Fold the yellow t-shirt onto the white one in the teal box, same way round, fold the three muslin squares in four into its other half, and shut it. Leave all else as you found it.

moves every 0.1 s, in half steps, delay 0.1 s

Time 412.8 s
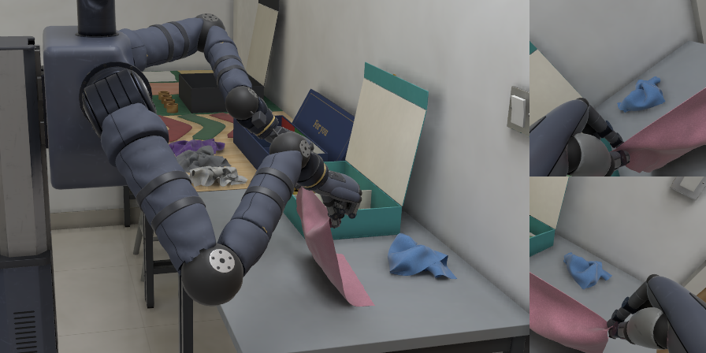C518 R538644624504596529593486533000t511544625i519550625m506545563r490543556l478542551e482632533 L523644682515599492402514483000t515461625i517447626m507455562r490457556l478458551e468572753

R471528491498500506500 L471528493498500506500
R473530494498500506500 L473530494498500506500
R475530494496500505500 L473530492500500506500
R475530494496500505500 L475530492500500506500
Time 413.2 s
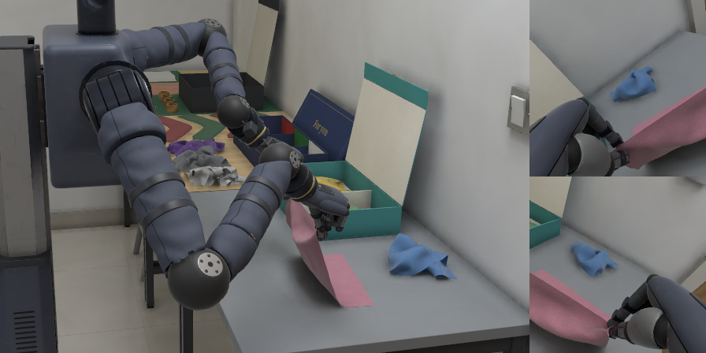C518 R532651623500596528594490533000t511544625i519550625m506545563r490543556l478542551e478632530 L517651680511599491402509483000t515461625i517447626m507455562r490457556l478458551e468576753

R473530492498500508500 L475532492498500506500
R475530492498500508500 L475530494498500506500e505512497
R481526494 L478524496498500506500e507506496
R487518496499500504500 L487516496499500504500e502506499
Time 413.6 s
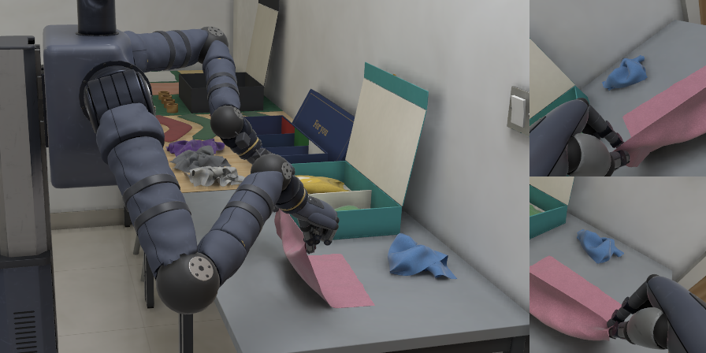C518 R527657621495597526594496533000t511544625i519550625m506545563r490543556l478542551e474634528 L512657679507599490402505483000t515461625i517447626m507455562r490457556l478458551e469579752

R492510498 L492510498e500508500
hold
hold
hold
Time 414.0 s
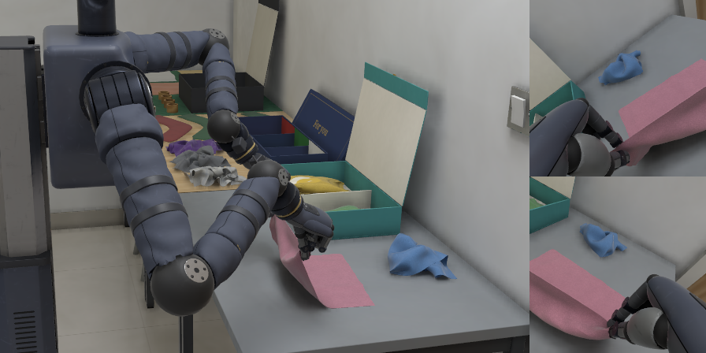C518 R525659621494597526594497533000t511544625i519550625m506545563r490543556l478542551e473633528 L510659678505599490402504483000t515461625i517447626m507455562r490457556l478458551e469580752

hold
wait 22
R506498502499500502500 L510500503501500502500
R513498504499500504500 L519498506501500504500
R524500505498502506500 L531498507500500508500
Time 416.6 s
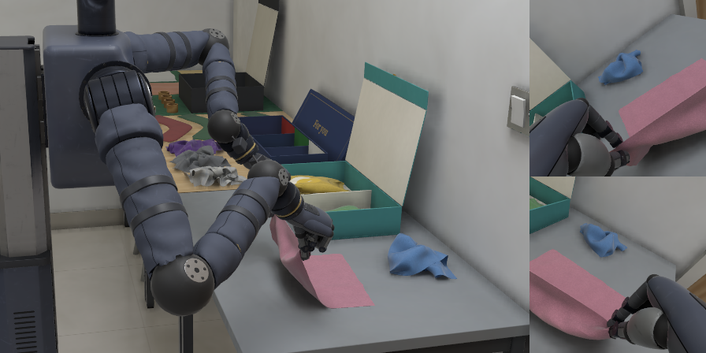C518 R526659621493596525594498533000t511544625i519550625m506545563r490543556l478542551e475633529 L512659678504599490402502483000t514461625i517447626m507455562r490457556l478458551e470579752

R531500507496504507500 L537498509497500510500
R533500508495504509500 L541498510497502510500
R533500508497502510500 L541498510499502510500
R536502507497502510500 L541502510499500510500e512484487
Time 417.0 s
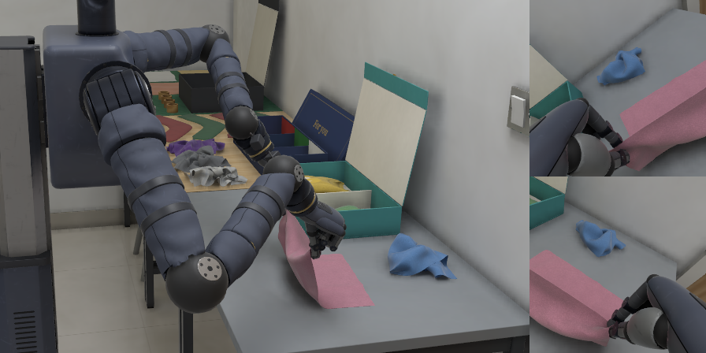C518 R532659622488597523595504531000t511544625i519550625m506545563r490543556l478542551e481634534 L519659680497599489401495484000t514461625i517447626m507455562r490457556l478458551e470577751

R538506507497504510500 L539506508499500510500e515486484
R538512507497504511500 L539512510499500510500e515492484
R538516507497504511500 L539514510497500510500
R536518507497504510500 L539518510497498510500
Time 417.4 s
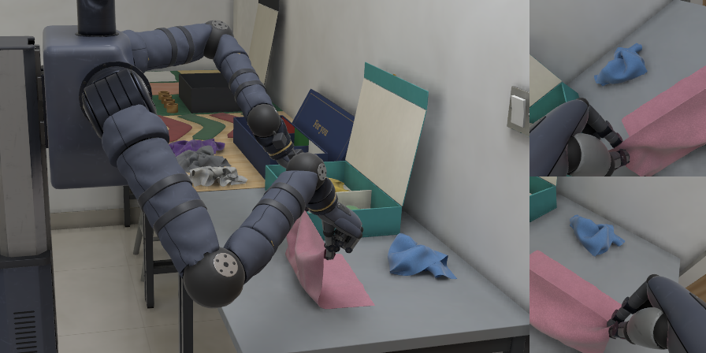C518 R540661624481596522595513529000t511544625i519550625m506545563r490543556l478542551e487635540 L527660682489599488402488484000t514461625i517447626m507455562r490457556l478458551e474575748

R532520505495504509500 L536520507499500510500
R532520505495502509500 L534522506499500510500
R532524505496502507500 L533524508497500510500
R529528507498504508500 L533528510497500510500
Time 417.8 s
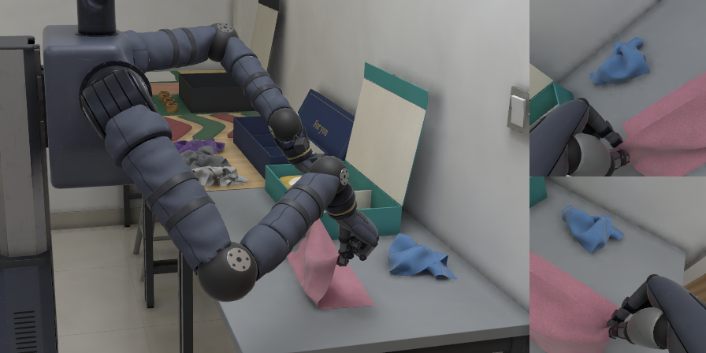C518 R547665625474595519594520527000t511544625i519550625m506545563r490543556l478542551e491635546 L535665684482597487403480484000t514461625i517447626m507455562r490457556l478458551e477577744

R527530506496504507500 L529530507500500508500
R525530506495502509500 L525532506500500508500
R522532503496502507500 L522532504498500508500
R520534504496502507500 L519534506498500508500e515516479
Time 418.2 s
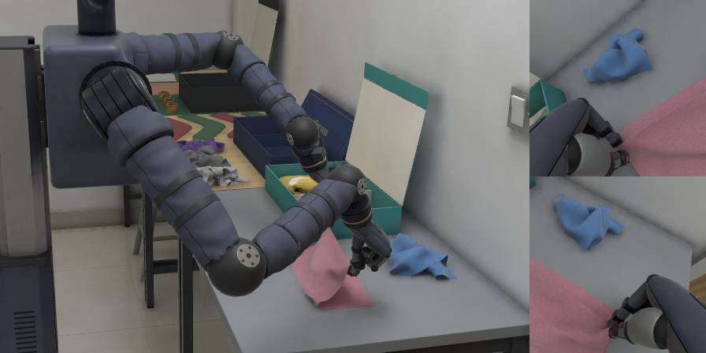C518 R553672626469593517593527524000t511544625i519550625m506545563r490543556l478542551e494636552 L541671685475596485405473484000t514460625i517447626m507455562r490457556l478458551e480581740

R516534503496502505500 L517536505500500506500e515518477
R514534502498502506500 L516536503500500506500
R512536502496502505500 L512538502498500506500
R510530503497502503500 L510530503499500504500
